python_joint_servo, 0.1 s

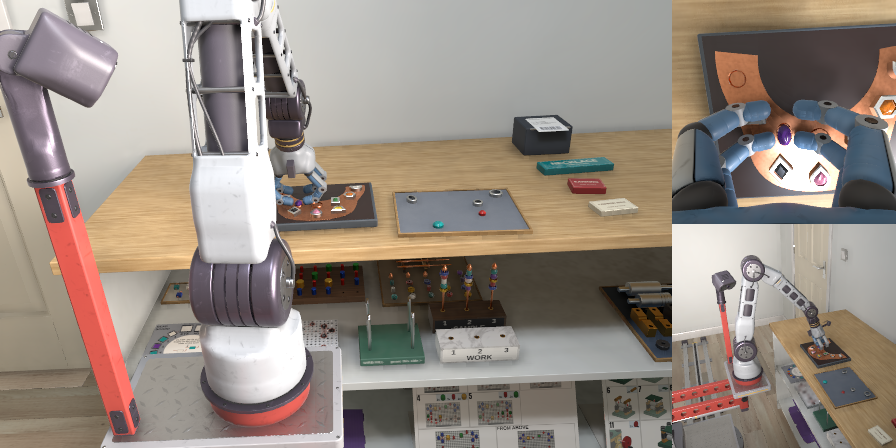R joints 7 5 132 2 25 83, 758 -49 27, 31 -2 -95, -3 -100 1, 20, tips 18 -20 131, 18 16 129, -18 17 130, -18 -17 130. Torso joints 216. Base. Camera -352 -149 518, 89 2 -45, -1 -100 -5
arm.servo_j([0.121, 0.092, 2.304, 0.036, 0.432, 1.443])
arm.gripper.move(0.020)
arm.move_thumb(0.018, -0.020, 0.131)
arm.move_index(0.018, 0.016, 0.129)
arm.move_middle(-0.018, 0.017, 0.130)
arm.move_ring(-0.018, -0.017, 0.130)
torso.move(0.216)
base.move(0.000, 0.000, 0.000)

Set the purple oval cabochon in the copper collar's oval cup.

arm.servo_j([0.123, 0.074, 2.292, 0.036, 0.460, 1.441])
arm.gripper.move(0.035)
arm.move_thumb(0.018, -0.026, 0.131)
arm.move_index(0.018, 0.026, 0.131)
arm.move_middle(-0.018, 0.026, 0.131)
arm.move_ring(-0.018, -0.026, 0.131)
